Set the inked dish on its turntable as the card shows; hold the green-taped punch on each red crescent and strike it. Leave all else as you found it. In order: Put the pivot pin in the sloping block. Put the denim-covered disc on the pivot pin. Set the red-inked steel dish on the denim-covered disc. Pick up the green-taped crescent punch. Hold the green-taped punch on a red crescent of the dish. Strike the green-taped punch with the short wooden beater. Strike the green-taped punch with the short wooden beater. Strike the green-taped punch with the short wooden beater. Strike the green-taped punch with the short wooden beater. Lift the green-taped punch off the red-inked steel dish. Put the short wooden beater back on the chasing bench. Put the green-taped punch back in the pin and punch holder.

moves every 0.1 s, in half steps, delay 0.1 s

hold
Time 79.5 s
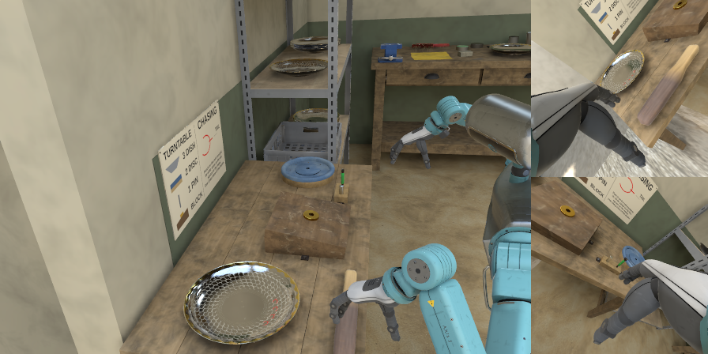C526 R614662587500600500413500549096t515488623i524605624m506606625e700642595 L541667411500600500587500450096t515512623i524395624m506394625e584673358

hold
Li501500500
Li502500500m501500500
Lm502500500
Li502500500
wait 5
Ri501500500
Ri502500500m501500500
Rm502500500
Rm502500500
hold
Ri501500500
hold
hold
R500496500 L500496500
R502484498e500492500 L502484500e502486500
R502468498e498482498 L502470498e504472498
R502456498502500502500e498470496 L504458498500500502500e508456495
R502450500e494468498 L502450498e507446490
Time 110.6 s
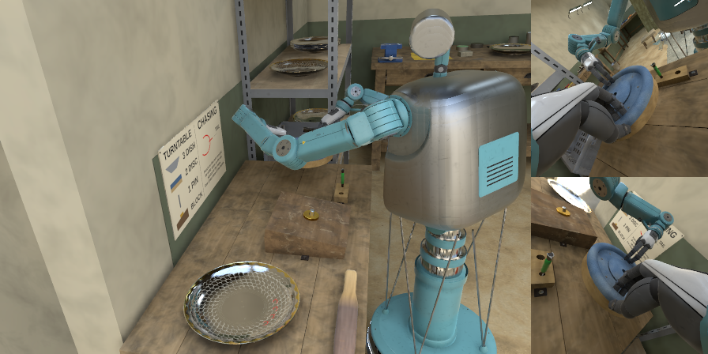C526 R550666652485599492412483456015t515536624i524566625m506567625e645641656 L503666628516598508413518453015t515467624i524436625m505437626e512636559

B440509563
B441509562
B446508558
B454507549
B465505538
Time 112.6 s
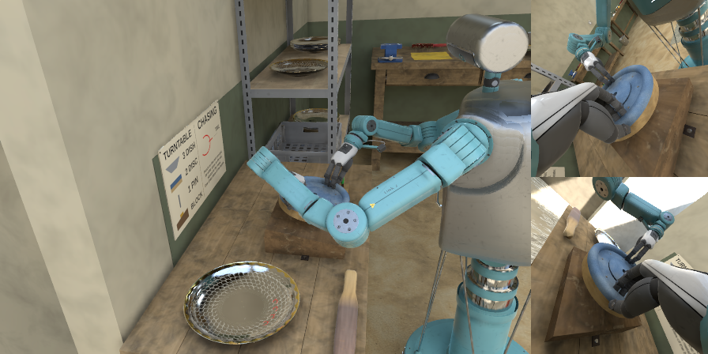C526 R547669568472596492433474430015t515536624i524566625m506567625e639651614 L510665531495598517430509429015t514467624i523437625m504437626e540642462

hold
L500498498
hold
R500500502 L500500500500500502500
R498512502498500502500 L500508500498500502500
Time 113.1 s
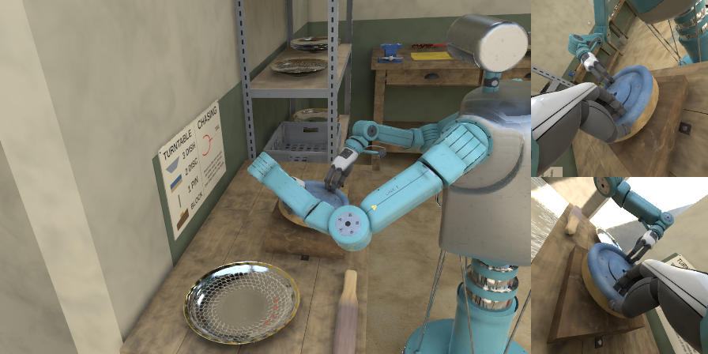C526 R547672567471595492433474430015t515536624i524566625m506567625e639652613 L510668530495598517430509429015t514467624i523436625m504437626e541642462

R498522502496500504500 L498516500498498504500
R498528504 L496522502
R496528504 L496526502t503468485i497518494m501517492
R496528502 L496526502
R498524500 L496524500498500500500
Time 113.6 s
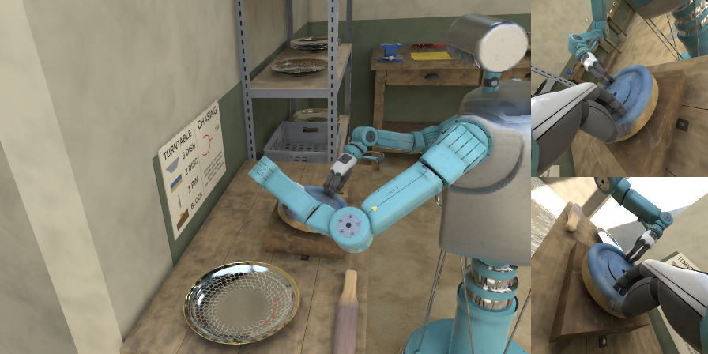C526 R546678568470595490434472431015t515536624i524566625m506567625e641654611 L509673531493599516430507429015t514467624i523436625m505437626e542644462

R500512500 L498514500
R500502500
hold
hold
R500498500 L500498500500500500500
hold
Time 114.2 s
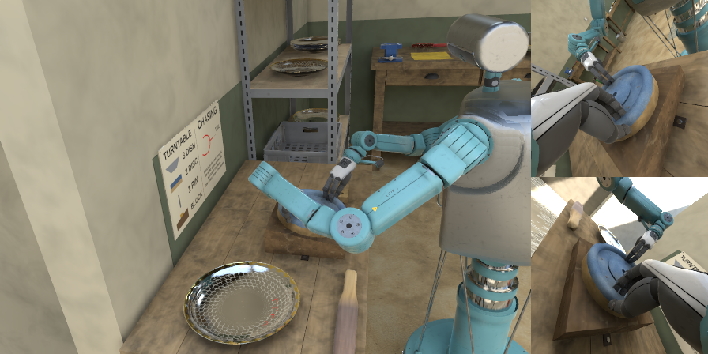C526 R545681568470595490434472431015t515536624i524566625m506567625e641655611 L509676531494599515430507429015t514467624i522437625m506437625e542645462

hold
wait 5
R500500500t503523490i498486496m500488496 L500500500t502476491i499512496m500512496
Rt501507498i499496499m500496499 Lt500493498i500504499m500504499
Rt500499500i500501500m500501500 Lt500501500i500499500m500499500
Rt500499500i500501500m500501500 Lt500501500i500499500
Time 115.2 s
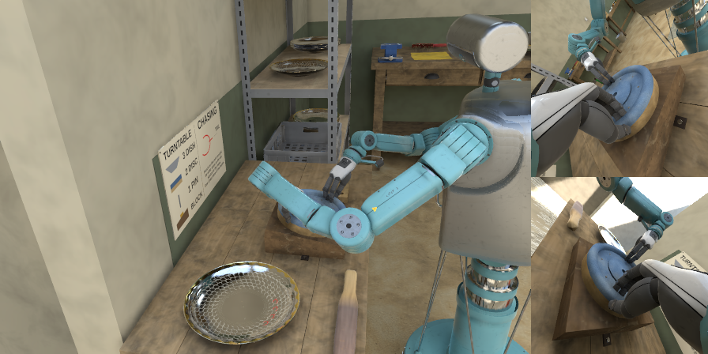C526 R545681568470595490434472431017t515535624i524566625m506568625e641655611 L509675531494599516430507429017t514468624i522436625m507437626e542645462

Rt500499500i500502500m500502500 Lt500501500i499498500m500498500
Rt500498500i500502500m500502500 Lt500501500i499498500m500498500
Rt500492500i500506500m500506500 Lt500507500i500493500m500494500
Rt500483500i500509500m500510500 Lt501514500i501488500m500487499
Rt500486500i500507500m500507500 Lt501511500i502491500m500491499
Rt500492500i500502500m500502500 Li502497500
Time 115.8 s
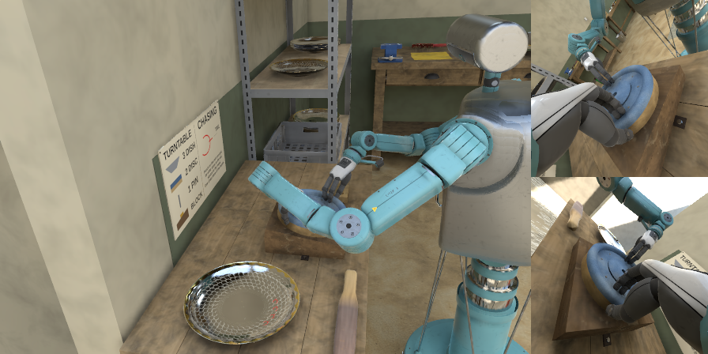C526 R545681568470595490434472431038t515523624i524575626m506577625e641655611 L509675531494599515430506429037t514478625i522426625m507427625e542645462

Rm500498500
Rm500497500
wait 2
L502494500
R500498500 L504472498
R500496500 L504450498500494500500
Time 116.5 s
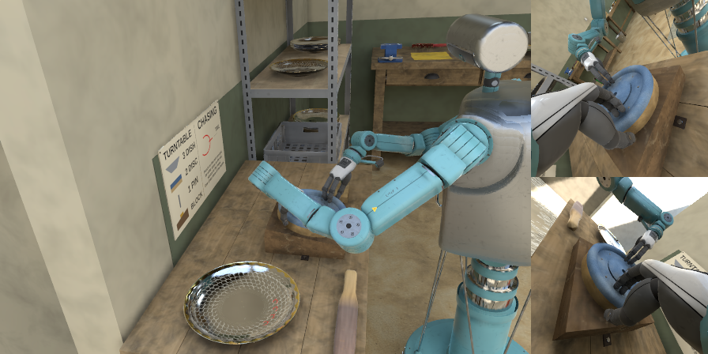C526 R545681568470595490434472431042t515518624i524575626m506575625e641655611 L509675531494599515430507429042t515482624i524425625m507424625e542645462

R502492500 L498446504498482498500
R502488500 L491458507494470494500
R502484500 L485476509495462492500
R502482500 L481490509495460492500
R504478500 L481494509494462494500
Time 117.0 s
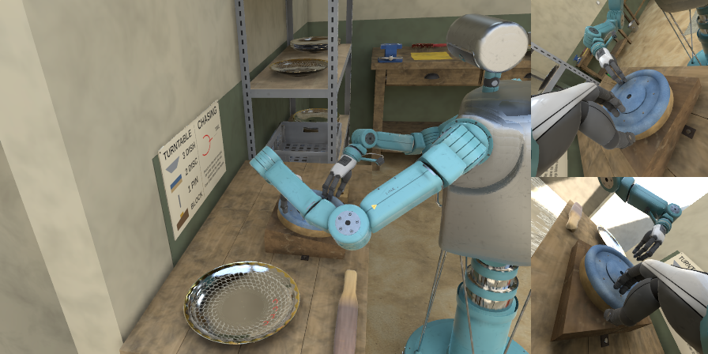C526 R546678568470595490434472431042t515518624i524575626m506575625e641655611 L508664532494599511445506417042t515482624i524425625m507424625e540642461

R504476500500502500500 L481496509494462494500
R502474498498504500500 L481496509494462494500
R500472498498508500500 L481496507494462494500
R500474498498508500500 L481496509494462494500
R500476498496508500500 L481496509496462494500
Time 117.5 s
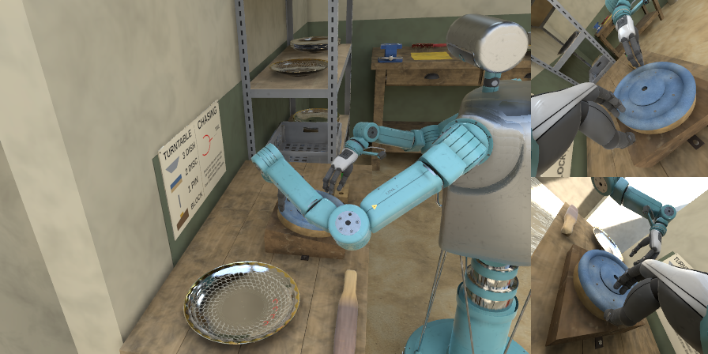C526 R546672568470595490432471433042t515518624i524575626m506575625e640653613 L503663534498600504478504403042t515482624i524425625m507424625e540641461

R498482498496510500500 L481496509496462494500
R496486498498510500500 L479496509494462494500
R496490498498510500500 L481496509494462494500
R498490500496510500500 L481496509494460494500
R498490498496508500500 L481496509494462494500
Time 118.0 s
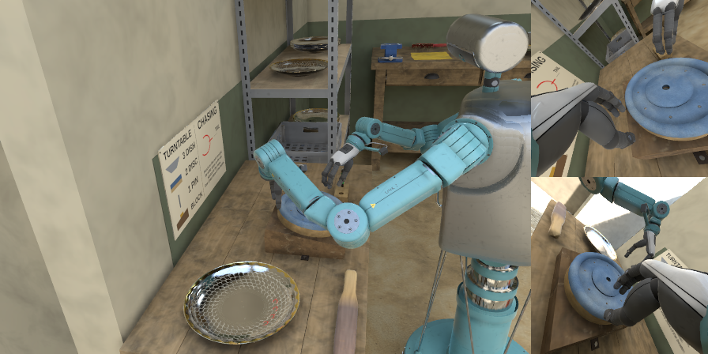C526 R546667567469595491426470440042t515518624i524575626m506575625e640653612 L498662536504600500513500401042t515482624i524425625m507424625e540641462

R496490500498508500500 L481496509494462494500
R496492500498510500500 L481496509494462494500
R496492500496510500500 L481496509494462494500
R498492498496510500500 L481496509494462494500
R498490498498508500500 L479498507494462494500
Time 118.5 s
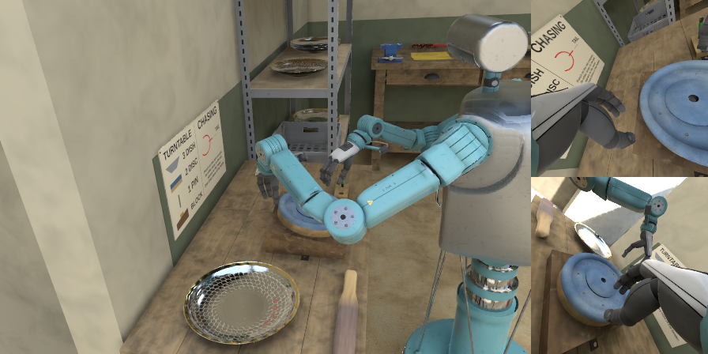C526 R545665567468594490421468447042t515518624i524575626m506575625e640654611 L493661538511599498546493412042t515482624i524425625m507424625e538640466

R496490498498508500500 L479496507494462494500
R496490500496510500500 L481496507494462494500
R496492500496510500500 L481496509494462494500
R498492498498510500500 L481496509494462494500
R498492498498510500500 L479496507494462494500
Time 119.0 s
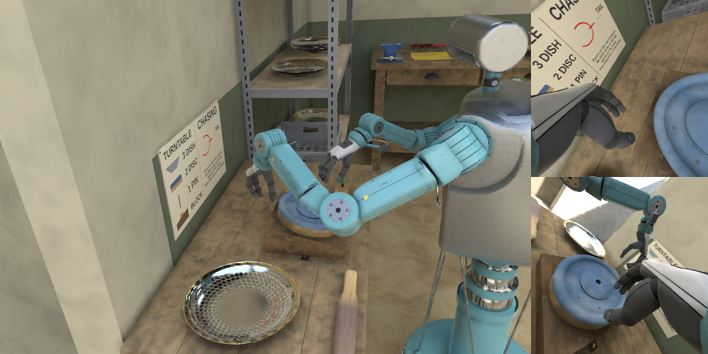C526 R544662567468594490417467455042t515518624i524575626m506575625e639654609 L488660540518598498573485434042t515482624i524425625m507424625e537638472

R496492498496510500500 L481496507494462494500
R496492500496508500500 L481496507494462494500
R496490500498508500500 L481496509494462494500
R496490500498508500500 L481496507494462494500
R496492500498510500500 L481496507494462494500
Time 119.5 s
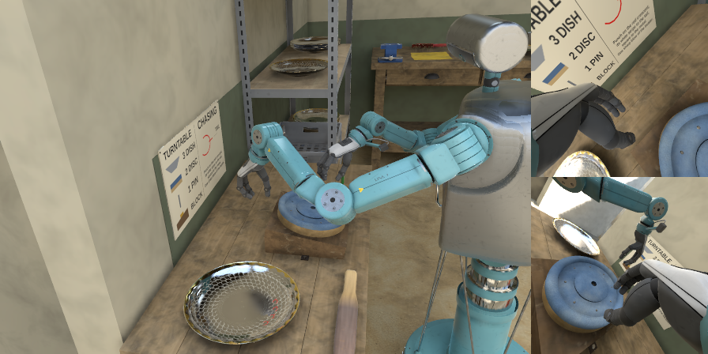C526 R543660567467594490413466463042t515518624i524575626m506575625e638655608 L483659542525597500590477464042t515482624i524425625m507424625e535636480

R498492500498508500500 L481496507492462493500
R498492498498506500500 L481496507492462493500
R498494498498506500500 L481496509494462496500
R498496500498506500500 L481496507494462496500
R498496500498504500500 L481496507494462494500
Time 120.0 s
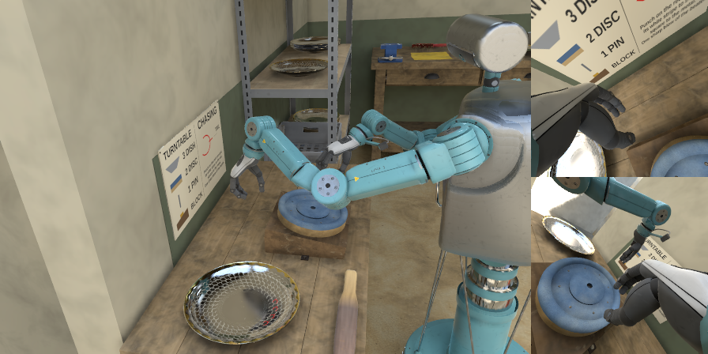C526 R542658566467594491411466470042t515518624i524575626m506575625e637655606 L479658544530595505595470499042t515482624i524425625m507424625e534631491

R498496500498504500500 L481498507494464494500
L486498505496472496500
L490498503496480498500
hold
hold
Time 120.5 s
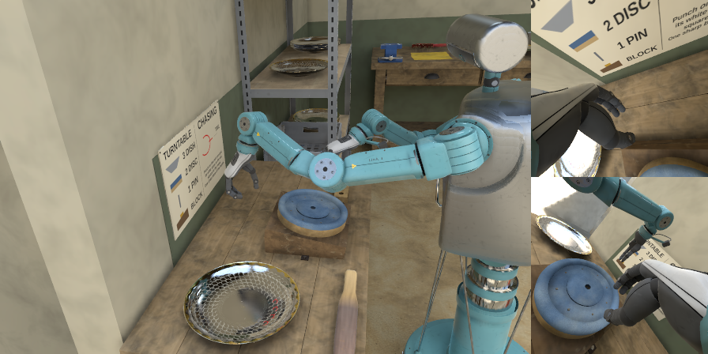C526 R542657566467594491410466473042t515518624i524575626m506575625e637655605 L475657545533594510590466527042t515482624i524425625m507424625e534624500

hold
B500501501
B503506510
B507516525
R496500498 B510526541
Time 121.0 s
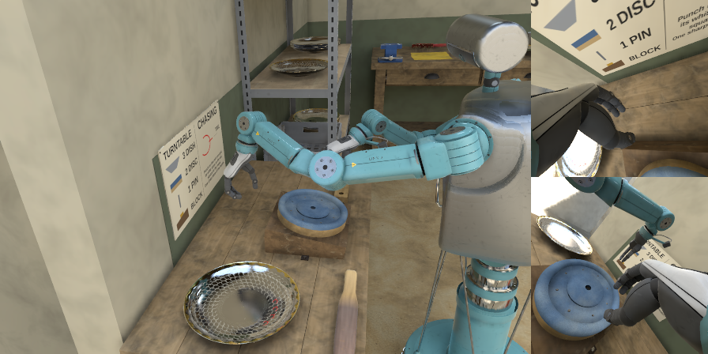C526 R541657565467594490410465472042t515518624i524575626m506575625e635655605 L474657543532594510590466529042t515482624i524425625m507424625e533623499

B513535554
B515542563
B516545568
B516545568
B515542564
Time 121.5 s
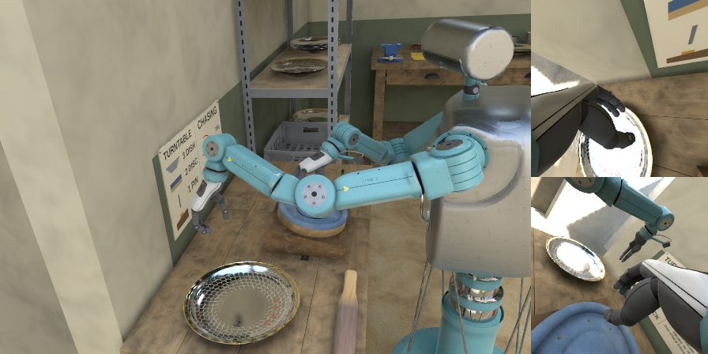C526 R515657528470594484418466454042t515518624i524575626m506575625e599655587 L453657494530594517582466546042t515482624i524425625m507424625e521623462

R502500500500502500500 B513536557
B511529545
B508519530
R502498504 B504509514
hold
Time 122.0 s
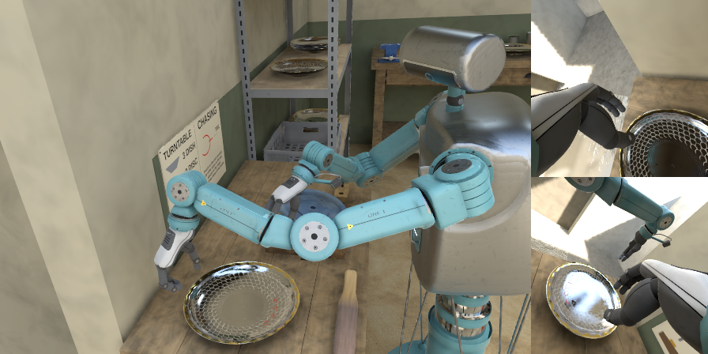C526 R498658489474594479428466440042t515518624i524575626m506575625e569655563 L444657444526594523571465561042t515482624i524425625m507424625e517623426

hold
hold
hold
hold
hold
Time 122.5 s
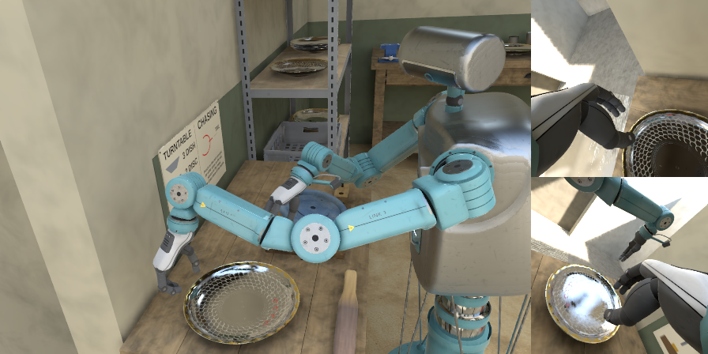C526 R498657489473594478428466440042t515518624i524575626m506575625e569655563 L444657443526594522571466561042t515482624i524425625m507424625e517623426

R500522500 L500522498
R502546498 L502546498
R502572496 L502572496
R502586496 L502586496500498500500
R504594496500498500500 L504594496
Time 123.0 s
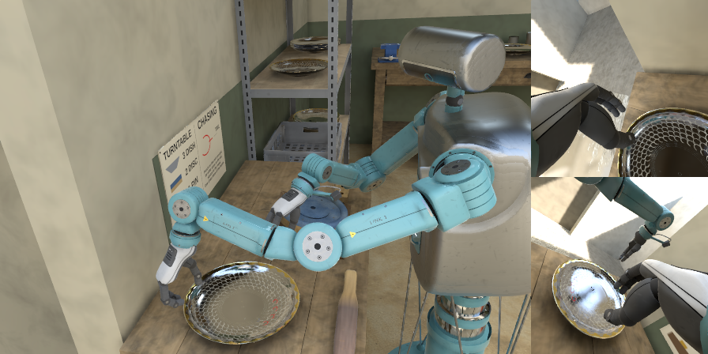C526 R498668488474594478428466440042t515518624i524575626m506575625e572659563 L445668442526594522571466562042t515482624i524425625m507424625e518628425

R504588496 L504590496
R502570498 L502570496
R502548500 L500548496
R502524500 L500524498
hold
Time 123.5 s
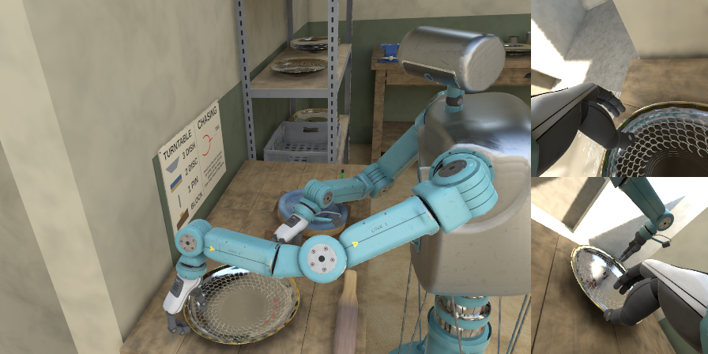C526 R499687488474594478428466439042t515518624i524575626m506575625e579665562 L445686441526594523570466562042t515482624i524425625m507424625e521636426

hold
R500518500 L500518500
R498536500 L500536500
R500542500 L500542502
R500534500 L500536502
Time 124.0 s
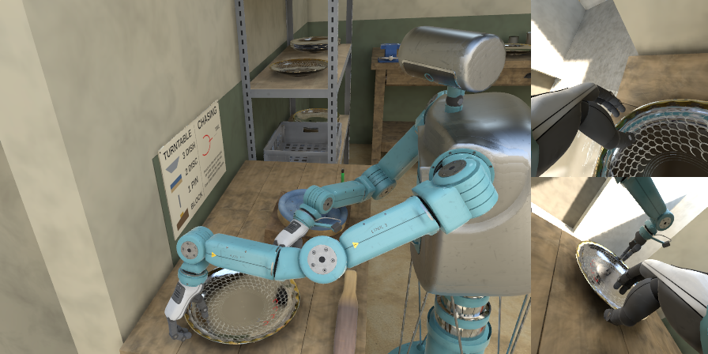C526 R499692488474594478428466439042t515518624i524575626m506575625e580666562 L445692441526594523570466562042t515482624i524425625m507424625e521637427

R500520500 L500522500
hold
R500500500
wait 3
Rt500504500i500494500m500495500 Lt500495500i500505500m500504500
hold
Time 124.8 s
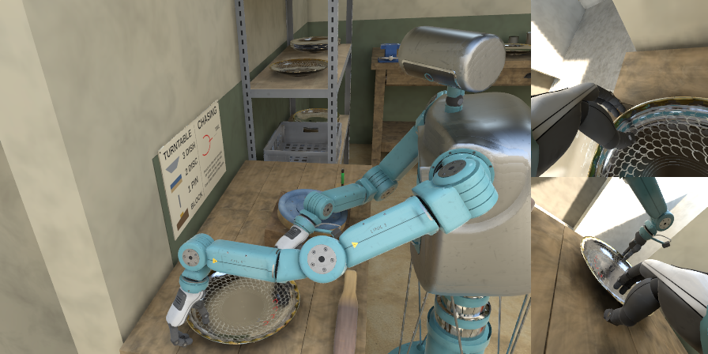C526 R499695488474594478428466439042t515518624i524575626m506575625e582667562 L445695442526594523571466562042t515482624i524425625m507424625e522637428

Rt500504500i500494500m500495500 Lt500495500i500505500m500504500
Rt500504500i500494500m500495500 Lt500496500i500505500m500504500
Rt500504500i500494500m500495500 Lt500496500i500505500m500504500
Rt500504500i500494500m500495500 Lt500496500i500505500m500504500
Rt500504500i500494500m500495500 Lt500496500i500505500m500504500
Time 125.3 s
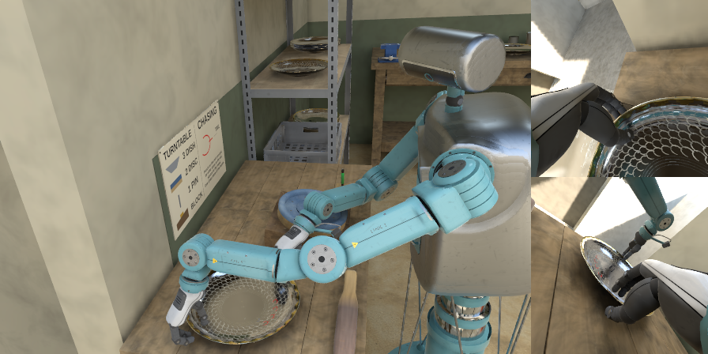C526 R499695488474594478428466439028t515524624i524566626m506567625e582667562 L445695441526594523571466562029t515476624i524433625m507430625e522638428

Rt500504500i500494500m500495500 Lt500496500i500505500m500504500
Rt500504500i500494500m500495500 Lt500495500i500505500m500504500
Rt500505500i500494500m500495500 Lt500495500i500506500m500504500
Rt500505500i500499499m500495500 Lt500496500i500506500m500504500
Rt500505500m500495500 Lt500495500i500506500m500504500
